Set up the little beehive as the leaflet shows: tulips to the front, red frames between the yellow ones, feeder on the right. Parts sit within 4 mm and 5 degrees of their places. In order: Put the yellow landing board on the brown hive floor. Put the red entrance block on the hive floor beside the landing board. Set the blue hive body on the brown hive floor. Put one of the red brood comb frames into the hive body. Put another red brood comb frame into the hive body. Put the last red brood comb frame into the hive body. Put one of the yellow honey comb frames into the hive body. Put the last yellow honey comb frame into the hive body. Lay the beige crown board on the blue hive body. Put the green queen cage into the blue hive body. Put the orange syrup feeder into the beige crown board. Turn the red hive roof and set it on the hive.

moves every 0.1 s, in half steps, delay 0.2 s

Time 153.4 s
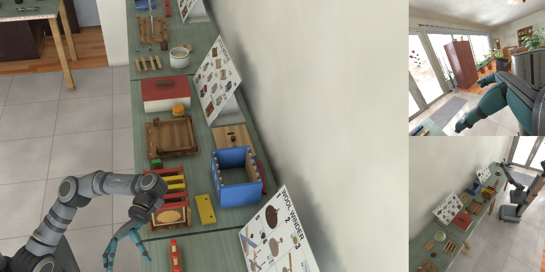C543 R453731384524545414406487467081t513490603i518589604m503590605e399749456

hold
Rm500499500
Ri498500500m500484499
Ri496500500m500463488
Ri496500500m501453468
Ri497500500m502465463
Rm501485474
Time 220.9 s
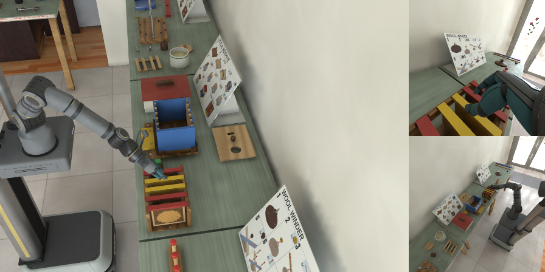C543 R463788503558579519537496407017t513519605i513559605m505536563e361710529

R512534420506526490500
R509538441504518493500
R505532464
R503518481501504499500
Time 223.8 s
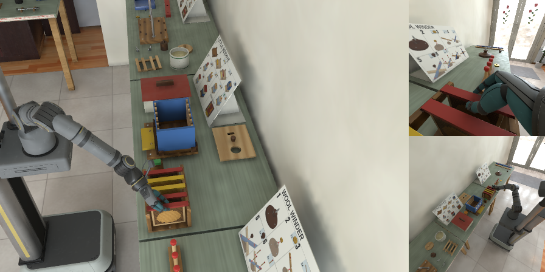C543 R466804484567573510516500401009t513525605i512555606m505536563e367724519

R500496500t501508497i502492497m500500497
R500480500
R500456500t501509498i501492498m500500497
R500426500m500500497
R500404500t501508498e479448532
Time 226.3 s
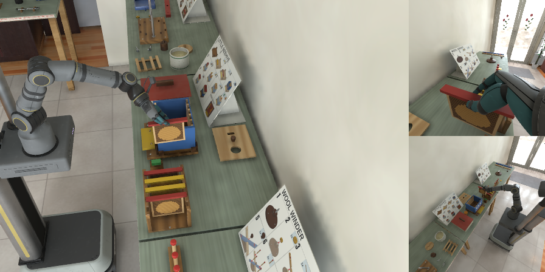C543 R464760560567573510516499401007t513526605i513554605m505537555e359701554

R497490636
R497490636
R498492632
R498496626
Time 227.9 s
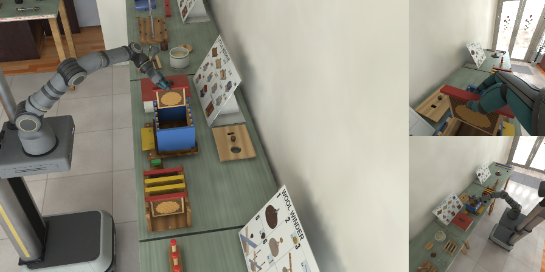C543 R463763613567573510516499401007t513526605i513554605m505537555e376716575

hold
hold
R501500496
R501504496501502501500
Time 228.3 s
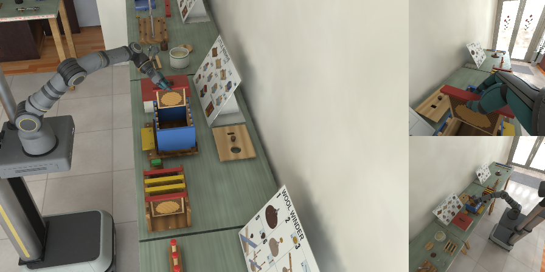C543 R463763613567573510516499401007t513526605i513554605m505537555e376716575

R503520497
R501538499
R501564499
R500584497
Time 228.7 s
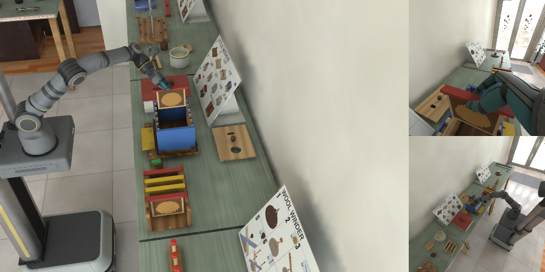C543 R464764612567573510515500401007t513526605i513554605m505537555e376717575

R500596497
R500598500
R500588500
R499574499
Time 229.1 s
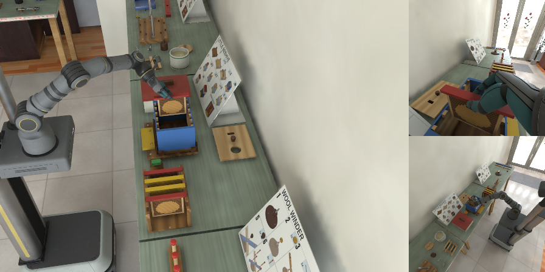C543 R464778612567573510515500401007t513526605i513554605m505537555e380722576

R499556499
R499542499
R499524499
hold
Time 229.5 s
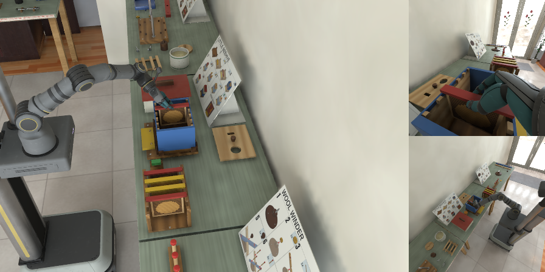C543 R464791612567573510515500401007t513526605i513554605m505537555e382726578

hold
hold
R501498499t501506499i501494499m500501499
Rt500502500i500498500m500501500
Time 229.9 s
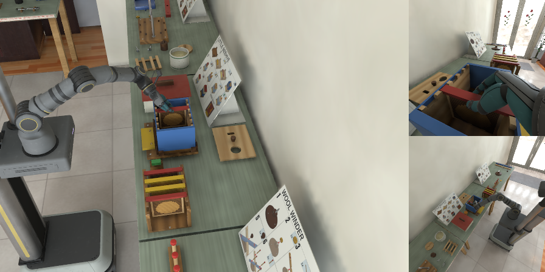C543 R464793612567573510515500401007t513526605i513554605m505537555e382727578

Rt500499500i500501500m500499500
Rt500499500m500499501
Rt500498500i500502500
Rt500498500i500502500
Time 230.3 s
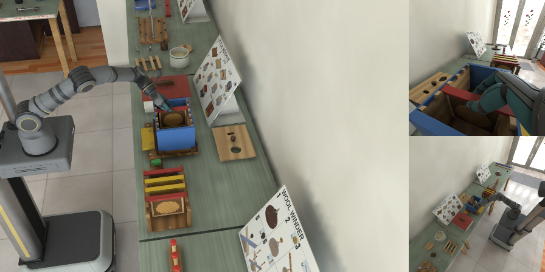C543 R464793613567573510515500401010t512524605i513556606m505536555e382727578

Rt500497500i500503500
Ri500501500m500500502
Rm500500505
Rm500500505
Rm500500504
hold
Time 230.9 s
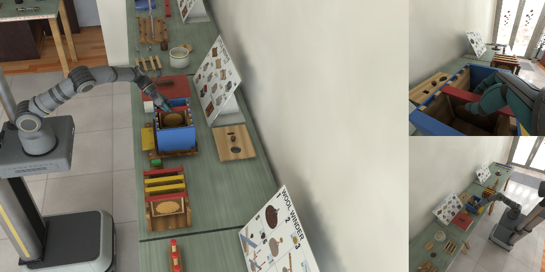C543 R464793612567573510515500401013t512521605i513558606m506536559e382727578

R500496497m500500502
R500478494
R499460486
R500452455
R501458418
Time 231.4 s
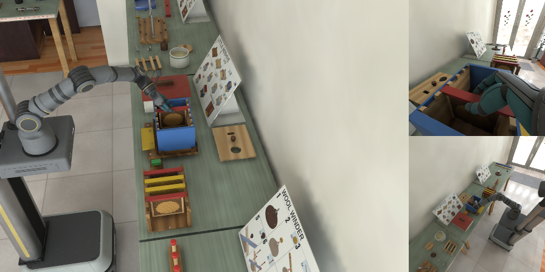C543 R464791612567573510515500401013t512521605i513558606m506536562e382725577

R501472384
R500484364e473446422
R500496356
R499502353
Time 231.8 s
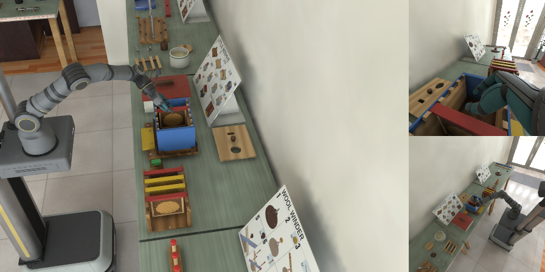C543 R464785599567573510515500401013t512521605i513558606m506536562e378716567

R499506353
R499506353
R499508353
R499508353500500500500
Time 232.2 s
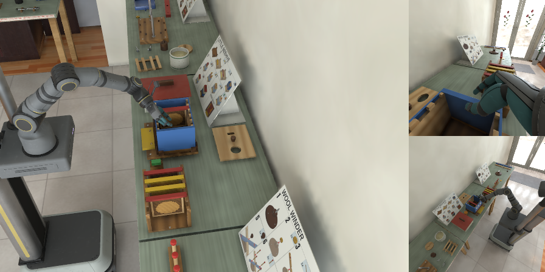C543 R464785575567573510515500401013t512521605i513558606m506536562e372710556

R499508353
R499506353
R499508353e481494452
R501506354e484500451
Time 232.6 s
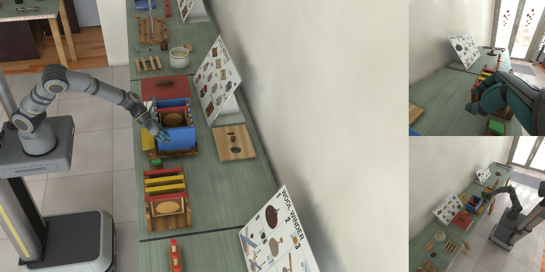C543 R464787550567573511515500401013t512521605i513558606m506536562e367707548

R501508354500498500500
R501508354
R500510356
R499514363
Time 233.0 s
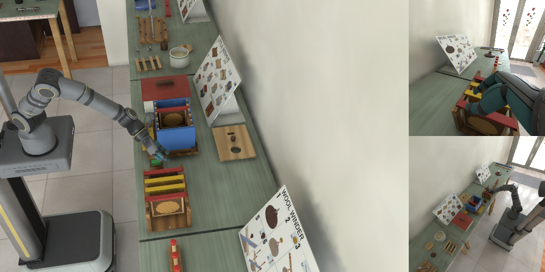C543 R464788526567573511516500401013t512521605i513558606m506536562e365707540

R499520377
R499524395
R499530422
R499534443
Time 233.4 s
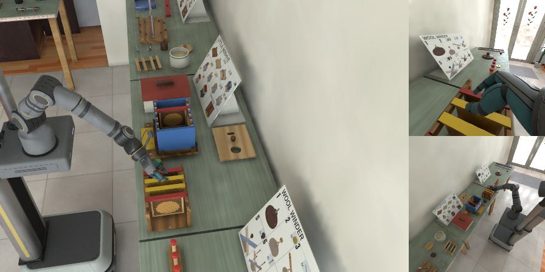C543 R464791503567573511516500401013t512521605i513558606m506536562e366711533

R500526470
hold
hold
hold
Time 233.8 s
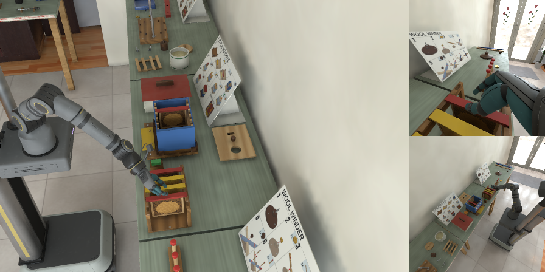C543 R464796494567573511516500401013t512521605i513558606m506536562e367714529

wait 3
R501500501
hold
hold
R501512501t500498500i500501500
R500526503
R500536503
